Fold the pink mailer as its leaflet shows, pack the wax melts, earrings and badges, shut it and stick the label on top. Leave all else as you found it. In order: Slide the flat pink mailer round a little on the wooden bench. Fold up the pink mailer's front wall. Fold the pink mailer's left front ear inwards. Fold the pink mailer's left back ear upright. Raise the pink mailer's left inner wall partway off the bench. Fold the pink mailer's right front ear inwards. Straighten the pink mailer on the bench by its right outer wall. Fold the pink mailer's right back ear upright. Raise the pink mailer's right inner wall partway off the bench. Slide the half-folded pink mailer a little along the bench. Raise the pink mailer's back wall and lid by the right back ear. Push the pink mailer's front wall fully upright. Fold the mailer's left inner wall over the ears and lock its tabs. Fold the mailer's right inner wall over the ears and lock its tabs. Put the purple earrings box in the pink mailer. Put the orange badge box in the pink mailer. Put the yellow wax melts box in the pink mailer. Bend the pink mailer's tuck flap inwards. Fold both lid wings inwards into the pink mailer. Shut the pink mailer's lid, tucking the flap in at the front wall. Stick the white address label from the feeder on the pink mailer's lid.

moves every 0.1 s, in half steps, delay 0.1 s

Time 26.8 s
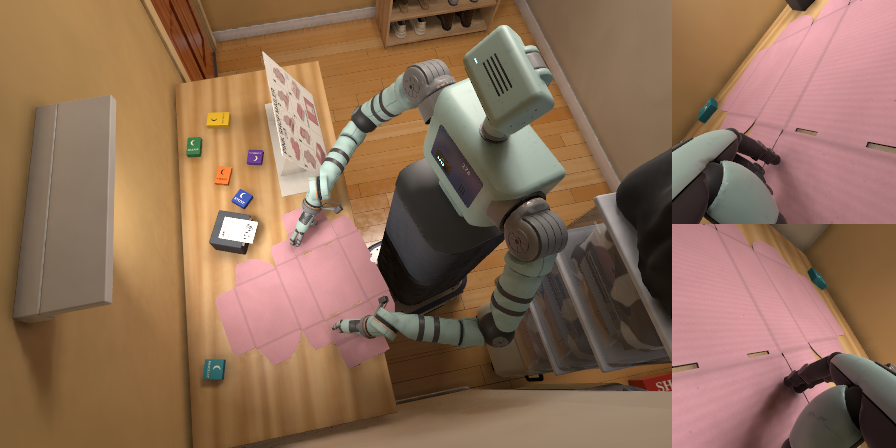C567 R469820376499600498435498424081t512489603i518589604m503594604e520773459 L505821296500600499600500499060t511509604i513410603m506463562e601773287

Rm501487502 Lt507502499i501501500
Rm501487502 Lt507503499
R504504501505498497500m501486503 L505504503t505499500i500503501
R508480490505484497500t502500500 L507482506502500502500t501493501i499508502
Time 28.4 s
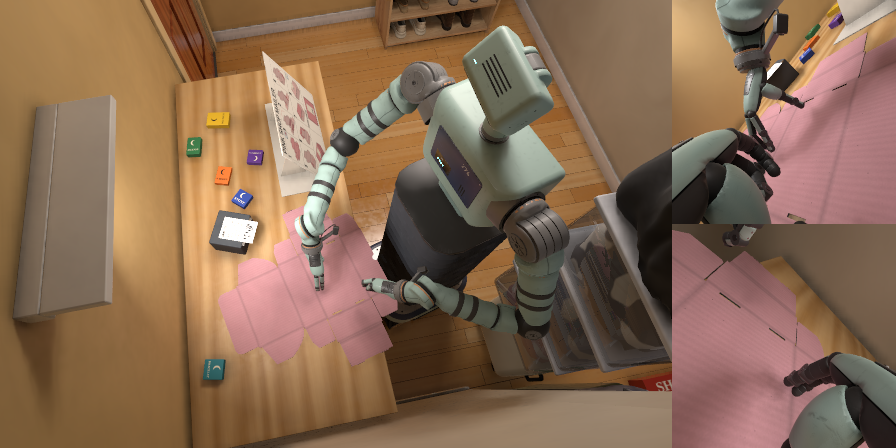C567 R480818338500600500508500400081t513490603i518589604m503590606e503764428 L525808326478597507593524473026t513487591i513435591m505463562e627774293

R501502504 L534510559502514511500t500502500m500500501
L521530545m500499500
L506548528
L501534515
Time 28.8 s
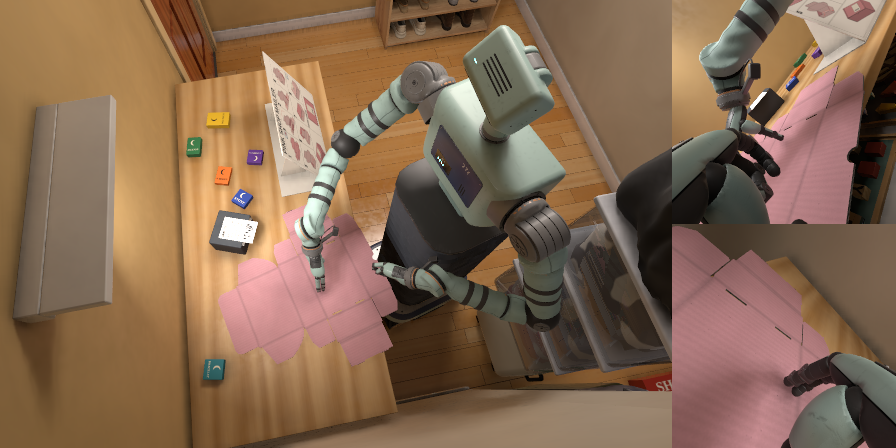C567 R480819338500600500509500400081t513490603i518589604m503590606e503764428 L531813337473596510590529467028t513489590i513433591m505463563e631775299

L501510506
hold
hold
hold
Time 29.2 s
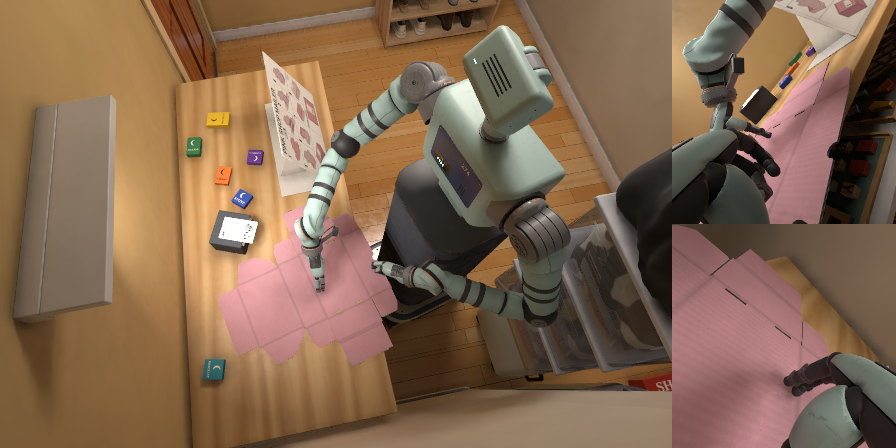C567 R480819338500600500509500400081t513490603i518589604m503590606e503764428 L531816338473596510590529467029t513489590i513433591m505463562e631776299

R502502502 L502498500
R502508502
R502510500
R502512500
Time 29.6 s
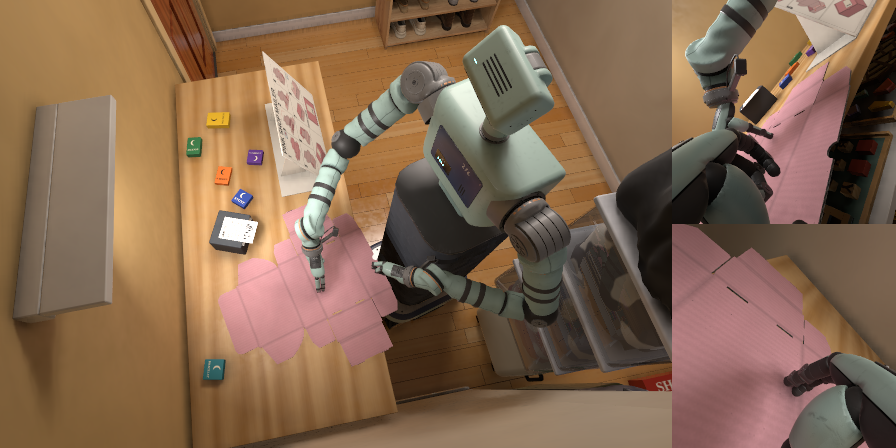C567 R480820338500600499509499400081t513490603i518589604m504589605e503764427 L531816338473596510590529467029t513489590i513433591m505463562e631776299

R502514502m500501500
R502516502
hold
R500514500
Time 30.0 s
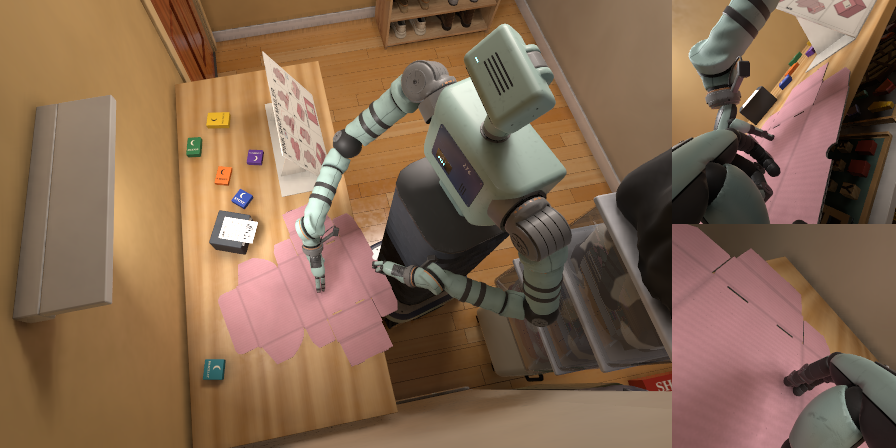C567 R480820338500600497508498400081t513489603i518589604m503589604e504765428 L531816338473596510590529467029t513489590i513433591m505463562e631776299

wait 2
R500516502m500501502
R500518502
R500520500
R500520500506500499500
hold
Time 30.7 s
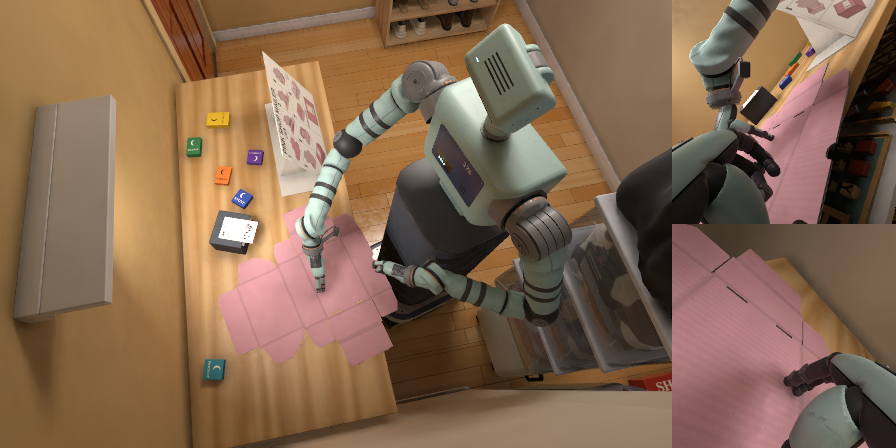C567 R480820338499600497508497400081t513489603i518589604m503589605e504765427 L531816339473596510590529467029t513489590i513433591m505463562e631776299

Rt500501500
R500522502m500502502
Rt500502500
hold
Rt500502500
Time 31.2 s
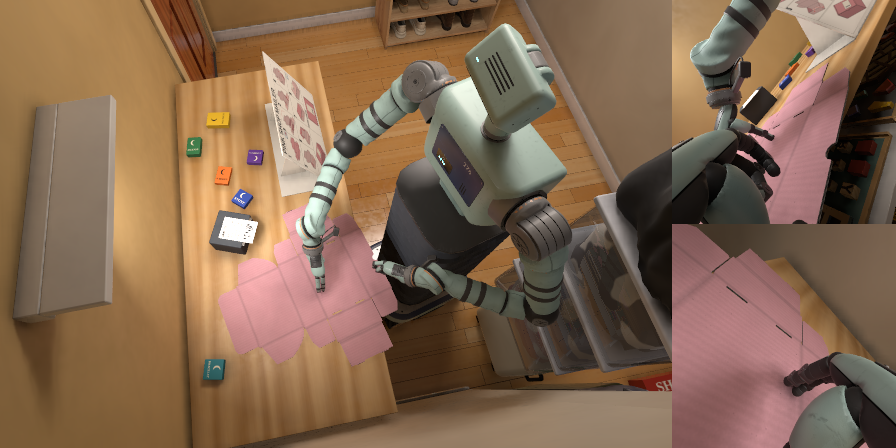C567 R480820339499600497508497400081t513489602i518589604m503590605e504765428 L531816339473596510590529467029t513489590i513433591m505463562e631776299

Rt500503500
Rt500504501
Rt500505501
Rt501506502
Rt501507502
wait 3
Rt501505501
hold
Le485486464
Le466472429
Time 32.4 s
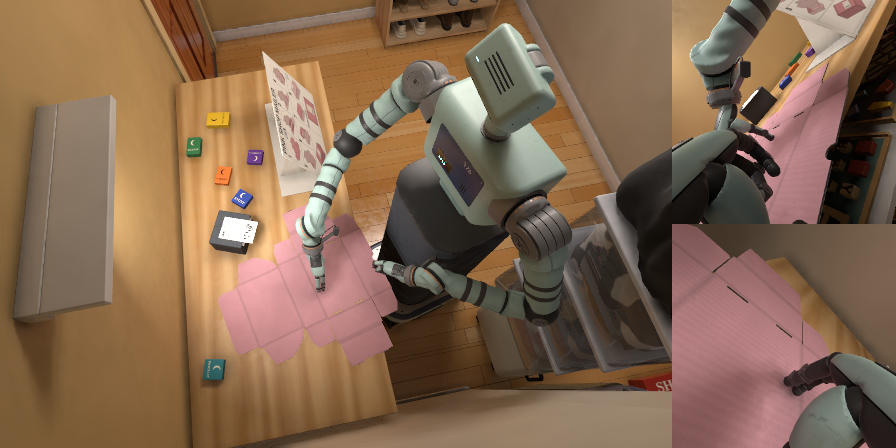C567 R480820339499600497508497400081t513490603i518589604m503590605e504765428 L531816339473596510590529467029t513489590i513433591m505463562e630775296

Le457466423
Rm500500502 Le452464428
Le447462433
R500522498 Le443460440
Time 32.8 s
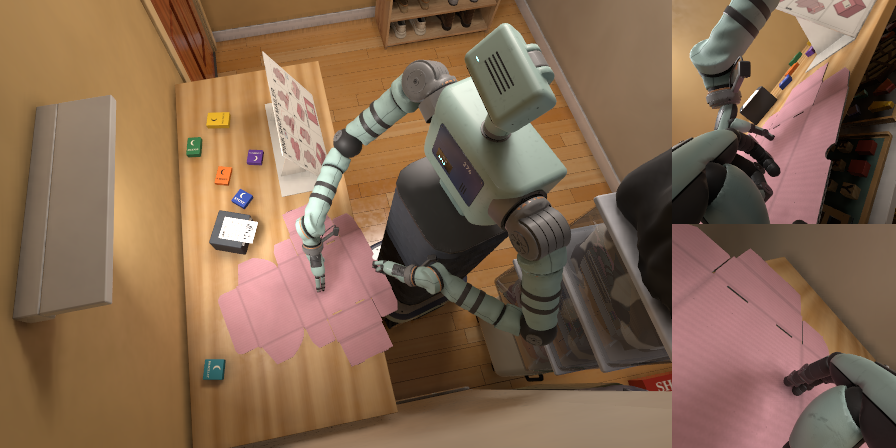C567 R480820339499600497508497400081t513490603i518589604m504590605e504765428 L531816339472596509590529467029t513489590i513433591m505463562e620767280

Rm500500501 Le446462449
hold
Le486492489
Rt500505501
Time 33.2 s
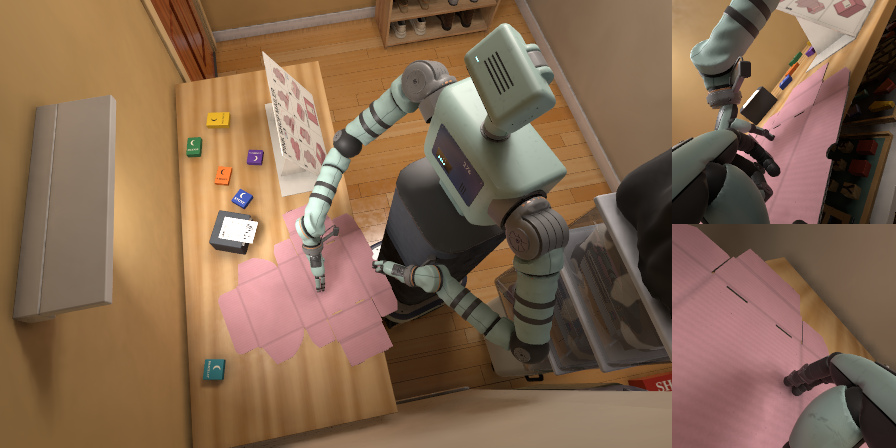C567 R480820339499600497508497400081t513490603i518589604m504590605e504765428 L531816339472596510590529467029t513489590i513433591m505463562e612762274

Rm499500501
hold
R500520498
hold
Rm500499502
hold
L498514498
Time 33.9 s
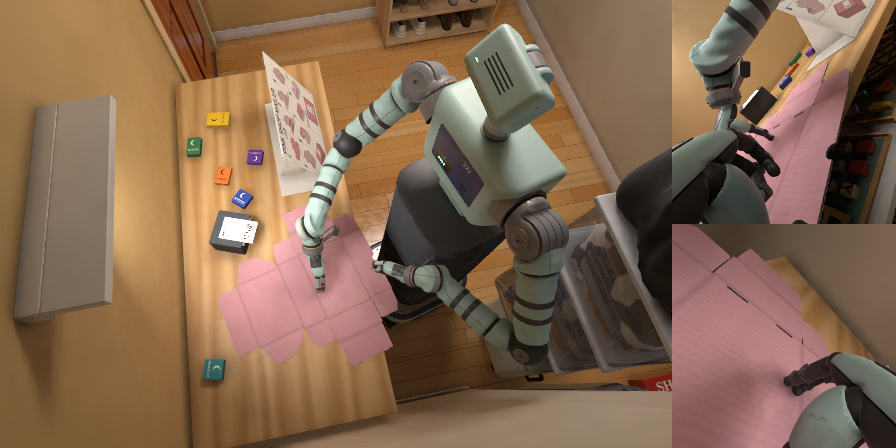C567 R480820339499600497508497400081t513490603i518589604m504590605e504765428 L531816339473596510590529467029t513489590i513433591m505463562e612762273

L503538497
L505542497
L501530496
L491516494
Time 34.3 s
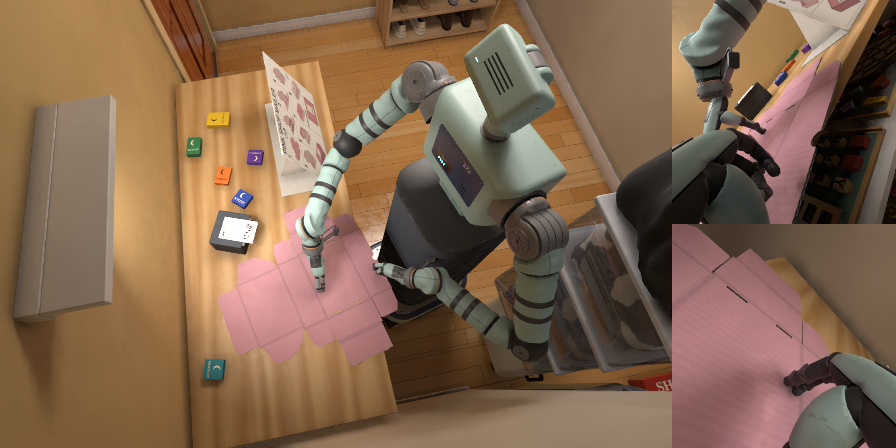C567 R480820339499600497508497400081t513490603i518589604m504590605e504765428 L532823339473596510590529467029t513489590i513433591m505463562e614765277

Rm499500502 L483504492
L480500489
L480500489
L484494490
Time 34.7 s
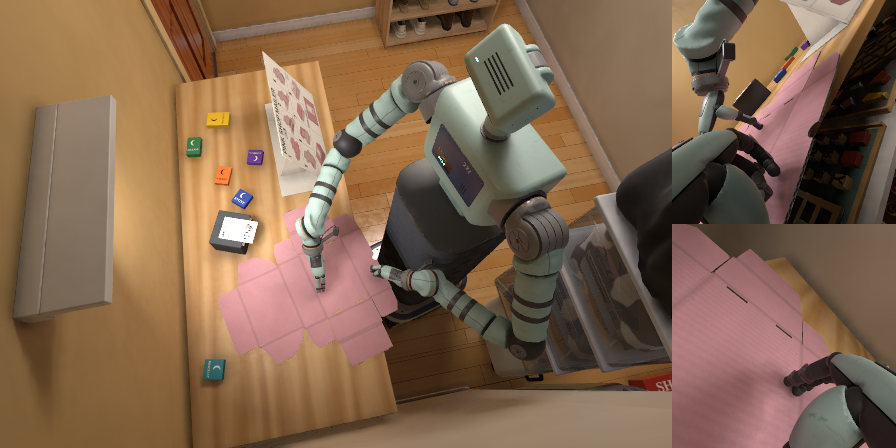C567 R480820339499600497508497400081t513490603i518589604m504590605e504765428 L529825337473596510590529467029t513489590i513433591m505463562e611765276

Rm499500501 L491488494
L495482495
L495478495
L491474496
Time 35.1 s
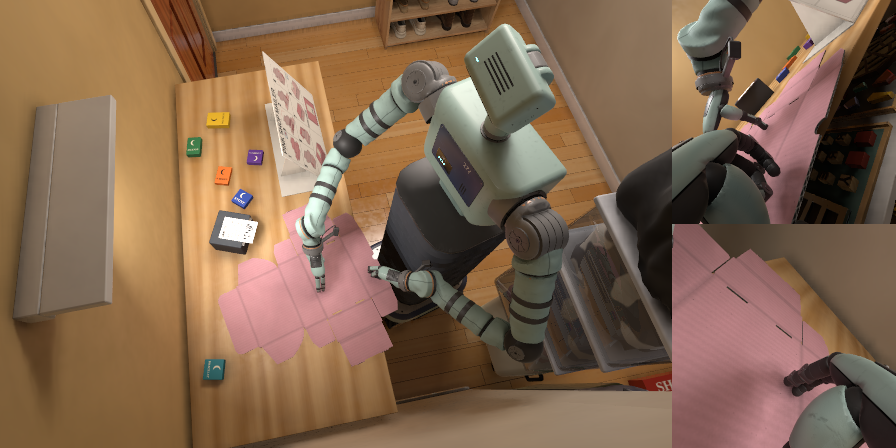C567 R480820338499600497508497400081t513490603i518589604m503590605e504765428 L528822336473596510590529467029t514490591i513433591m505463562e610763275

L487470495
L484466490t498498499
L478462489
Rm500500501 L473464484e470472477
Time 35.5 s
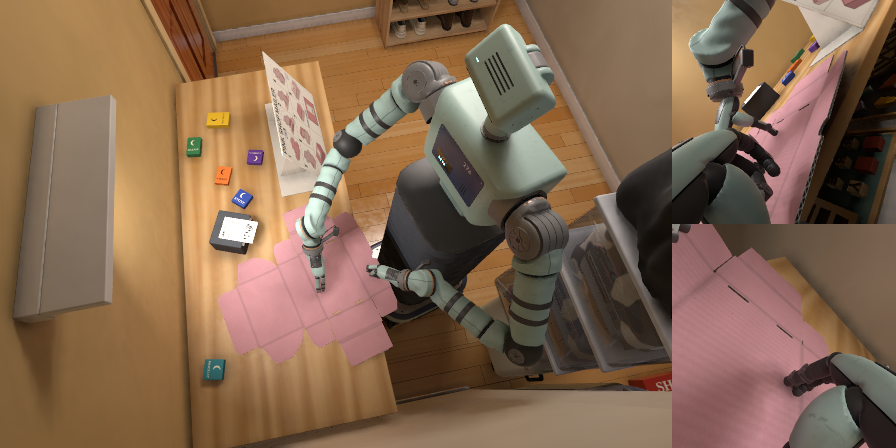C567 R480820338499600498508498400081t513490603i518589604m503590605e504765427 L526816336472596510590529467030t514490591i513433591m505463562e608761273

L468466479
L463470473
Rm502499502 L459476473t497498499
R502522502m502498502 L455482470500498500500t497498499
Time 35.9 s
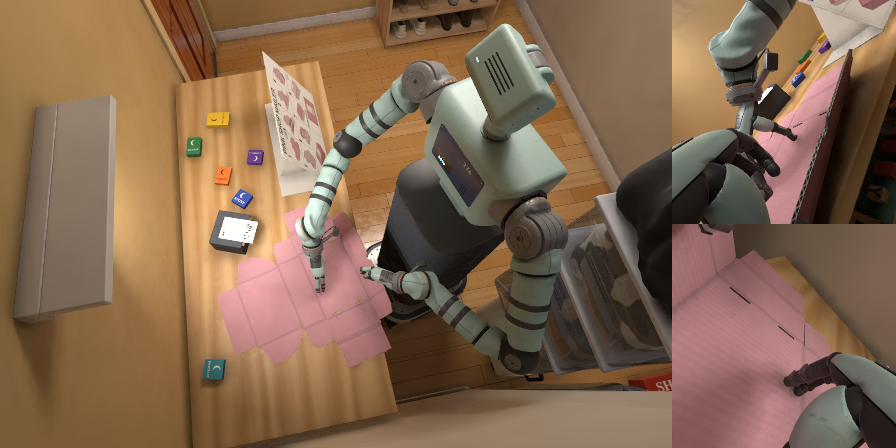C567 R480820338499600498508498400081t513491603i518589604m502591605e504764427 L520809332472596510590529467029t514490591i513433591m505463562e602755268

L454488465500492500500t497498499
Rm503498502 L455496463500490500500
Rm503497502 L455506463500490500500t497499499
L456514466500488500500
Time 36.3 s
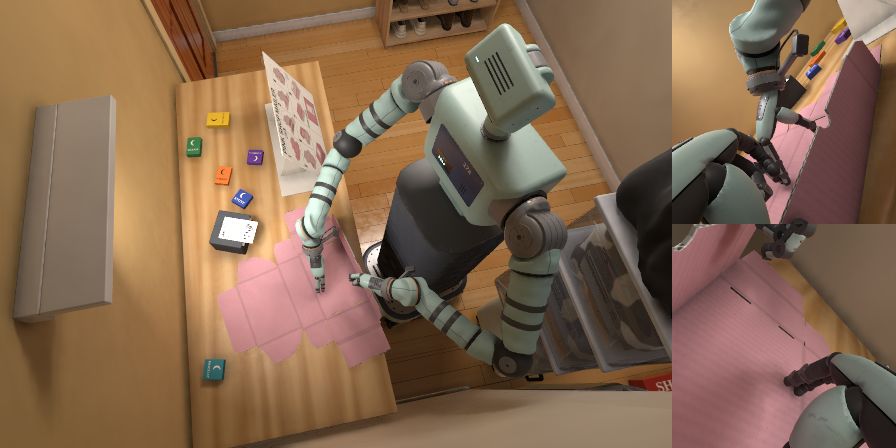C567 R480820338499600498508498400081t513491603i518589604m502591605e504764427 L511807326472596509591530471028t514488590i513433591m505463562e597753267

Rm504496502 L457520472500488500500t497500499
L464526478500490500500
L471528483500492500500t497500500
Rm504495502 L476528487
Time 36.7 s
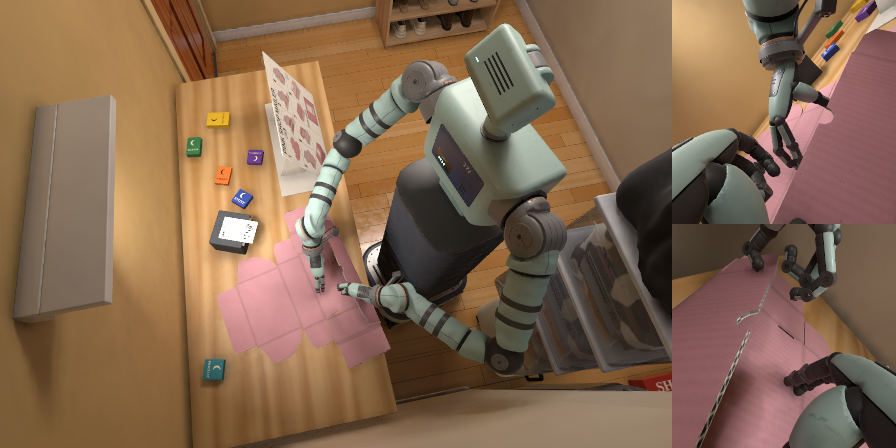C567 R479820338499600498508498400081t513491603i518589604m503591605e504764427 L502811320471596507593529480027t513487590i513433591m505463562e593756270

L482528490t498501500e486508509
L491514494t497501500
R498524500m504494502 L504486499500500500500
Rt503503501 L521466507
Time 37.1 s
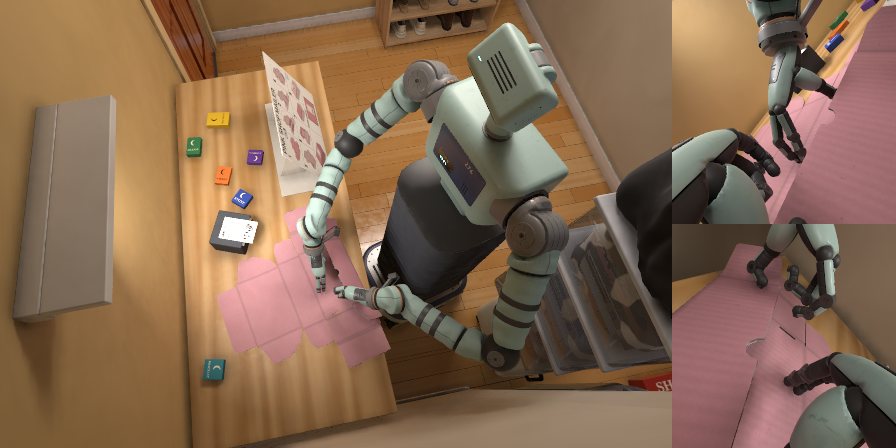C567 R480820338499600498508498400081t511492603i518589604m503592605e504765427 L501813319472596506594529481027t513487590i513433591m505463562e591756270

R502526502t502504501m502494502 L538454514t498501500
Rm501494502 L547452520t499501500
R503522505 L551454521t500501500i500499500
Rm500494502 L565470510500490502500t500503500i500498500e556500496
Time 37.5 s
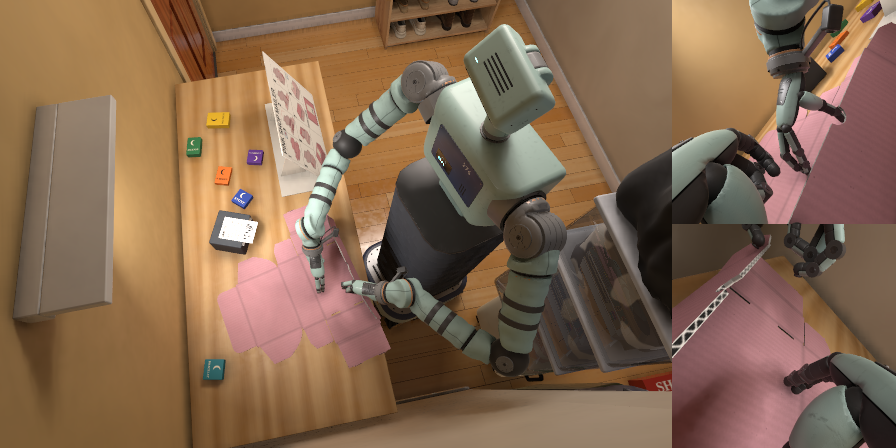C567 R480820338499600497508497400081t513490603i518589604m505591605e504765427 L510803322471596506594529481029t511490590i513433591m505463562e599753267

L586490490497474503500t501503501
Rm500493502 L601500477495464503500t502501500
L606504474495460503500
Rm499493502 L604506474495458503500t501499500
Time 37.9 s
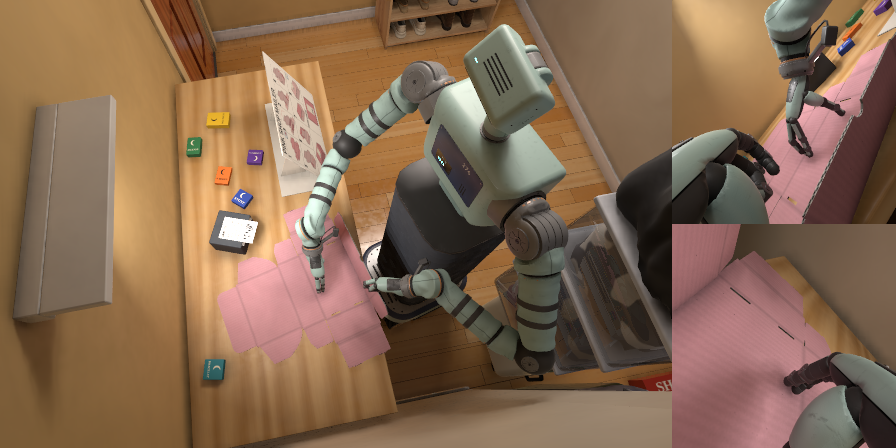C567 R480820338499600498508498400081t513490603i518589604m505591605e504765427 L529801320469595497595531500032t512492591i513431591m505463562e623757272

L602506473493458503500e612500547
L574502481493470503500
Rm500492503 L530500492
L504500499500496500500
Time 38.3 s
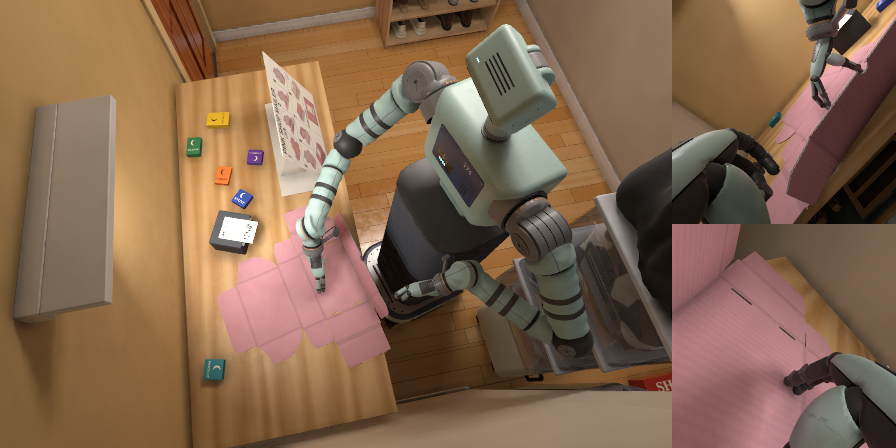C567 R480820338499600498508498400081t512491603i518589604m503591605e504764427 L548802315468594486591534522031t513491591i513431591m505463562e639756279

Rt503504501 L496500499
hold
hold
Rt503504501m500491503
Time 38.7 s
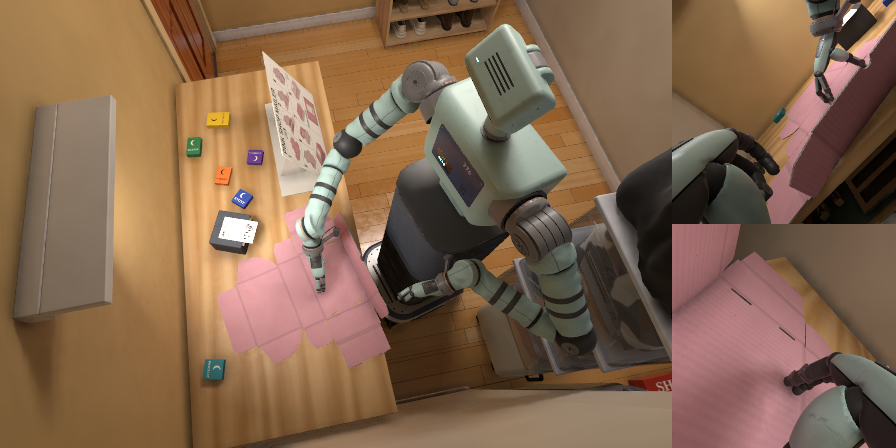C567 R480820338499600497508497400081t512490603i518589604m504591605e504765427 L548802315469594486591534523031t513491591i513431591m505463562e640756279

L494502499
L493504496
Rm500491502
hold
hold
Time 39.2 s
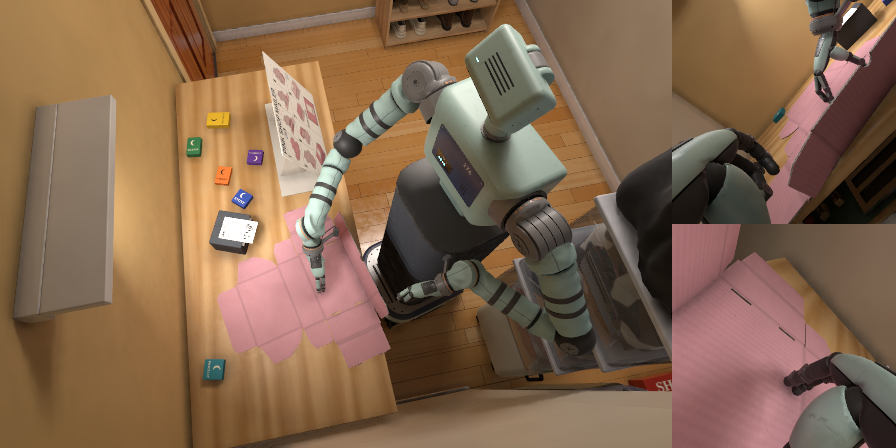C567 R480820338499600497509497400081t512490603i518589604m504590605e504765427 L548802314468594486591534523031t513491591i513431591m505463562e639757279

hold
Rt504504501
Rm499490503
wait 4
Rm500490502
hold
hold
hold
Lt500501502i500498503m500500502
Lt501505508i500492510m499499515
Lt503512512i502486513m498483534
Rt505504501m499489503 Lt498516510i503485509m498463539
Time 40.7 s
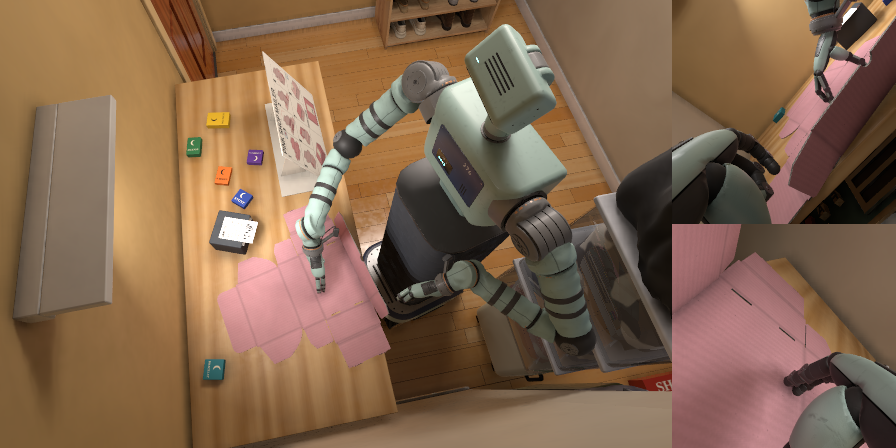C567 R480820338499600497509497400081t513490603i518589604m504590605e504765427 L548803314469594486591534523038t513494597i513424599m505464572e639757279

Lt500513504i505490502m499454526
Lt499507500i503496500m500463509
Lt500503499m500479500
hold
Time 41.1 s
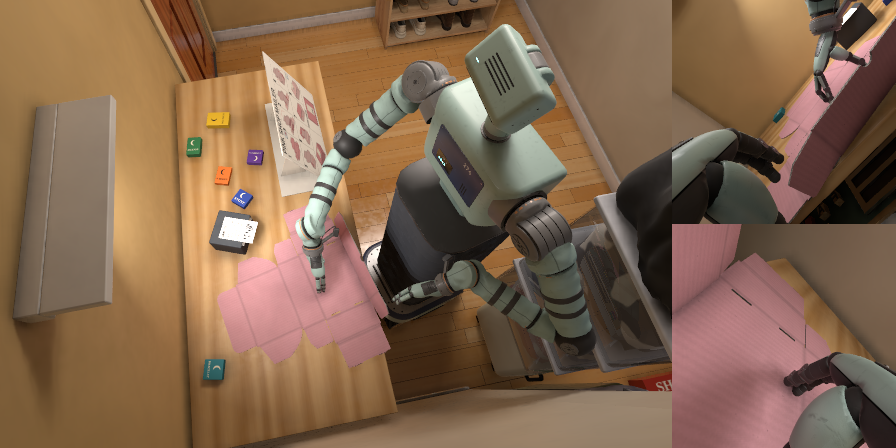C567 R480820338499600497509497400081t513490603i518589604m503590605e504765427 L548803314469594486591534523081t513509604i517411604m503416606e639757279

hold
Rm500489502 Lt500501500
hold
hold
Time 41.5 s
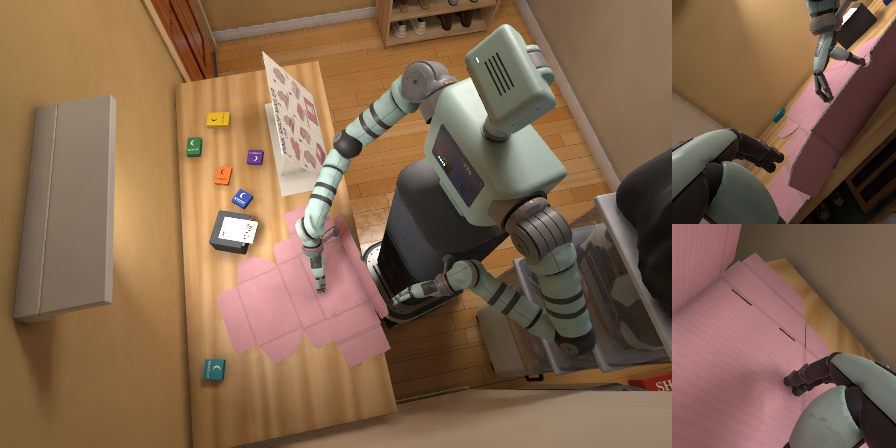C567 R480820338499600497509497400081t513490603i518589604m503590605e504765427 L548803314469594486591534523081t513511603i517411604m503410605e639757279

hold
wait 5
L493506496t500498501i500502501m500502500
L489514494t500493501i500507501m500508500
L488516491500502500500t500489501i500512501m500512500
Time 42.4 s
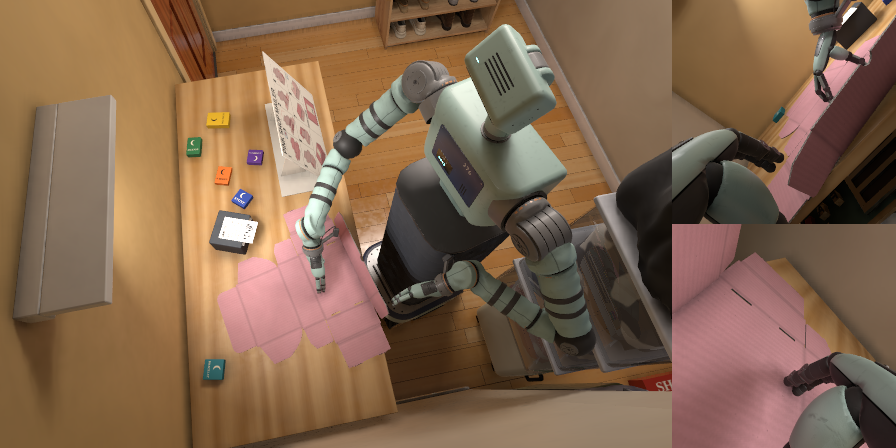C567 R480820338499600497509497400081t513490603i518589604m504590605e504765427 L547804314469594486591534523081t513509604i517412605m503412605e639757279

L487516493t500488500i500512500m500512500
L489518494t500488500i501511500m500512500
Rm499489503 L491518496t500496500i500502500m500502500
L491518496t500484500i500510500m500507500
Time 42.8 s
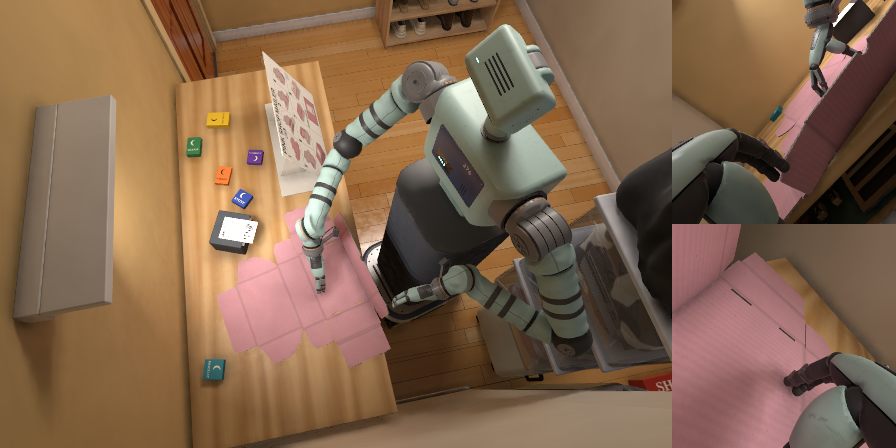C567 R480820338499600497509497400081t513490603i518589604m504590605e504765427 L545808312468594486591534522055t513495604i518427605m503427605e637758279

L491520496500502498500t500497500i500503500m500503500
L491520496t500489499i500506499m500504499
Rm500489503 L492518498t500504500i500498500m500501500e490504498
L492518498t500504500
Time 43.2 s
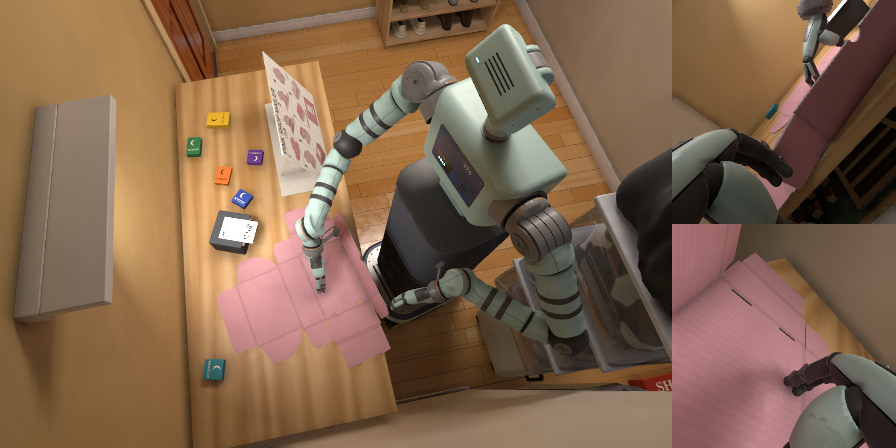C567 R480820338499600497509497400081t513490603i518589604m503590605e504765427 L544813312469594486592534521042t513486604i518433605m503430605e636759279

L487516495500502500500
L466502486
L444486477
Rm500489502 L436482476
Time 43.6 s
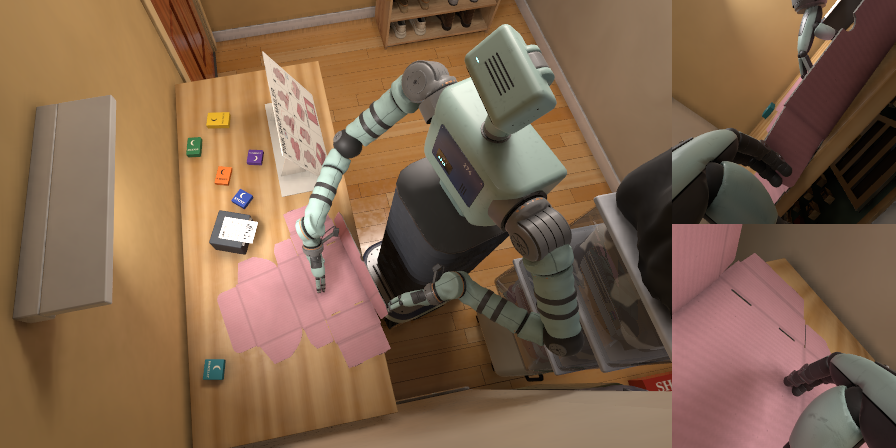C567 R480820338499600497509497400081t513490603i518589604m503590606e504765427 L540815310468594487592534520048t513491605i518430606m503431605e633760278

L436482482m500499500e448506486
L439484497e446512492
Rt504504500 L444486512e450520505
L453490529e455526517
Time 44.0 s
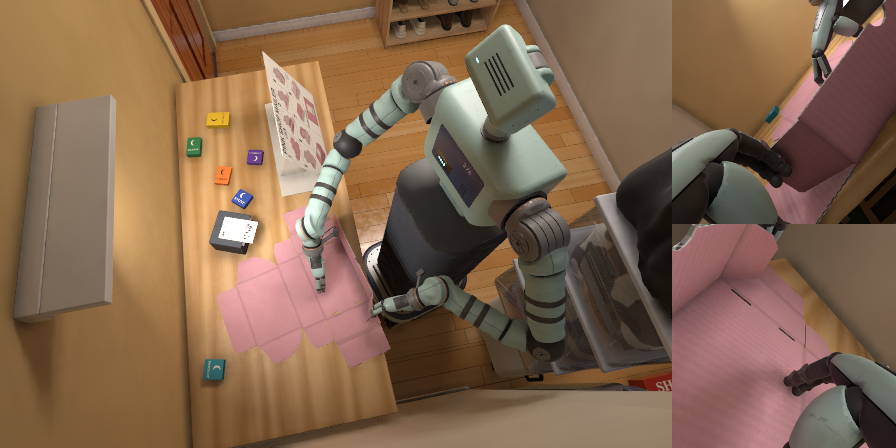C567 R480820338499600497509497400081t513490603i518589604m504589605e504765427 L525811307469594487592534520048t513491605i517431606m503430605e619763276

L462494541t500497500i500501500m500502500
Rt502504501 L476502542t500495500i500503500
L488510538t500488499i500508499m500504499
L490508537t501479496i500514498m500507499
